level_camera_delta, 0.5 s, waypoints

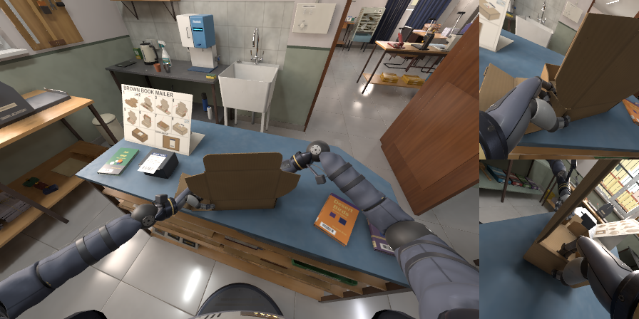R 130 542 373, -16 99 -1, -99 -16 -5, 14, tips 15 32 125, 24 61 125, 7 61 125, -10 42 58, -22 41 54. L -103 539 316, 88 47 -1, -3 4 -100, 27, tips 16 -18 124, 17 -75 125, 7 -44 64, -10 -42 58, -21 -41 53. Base. Head 0 46. Camera 589, 0 72 70, 100 0 0

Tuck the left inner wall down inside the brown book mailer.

R500455500500500501537t500481500i500518500m500519501r500498506l501498505 L500504499498501500485t500492499i499505500m500500503r500501502l500501501 B500500500
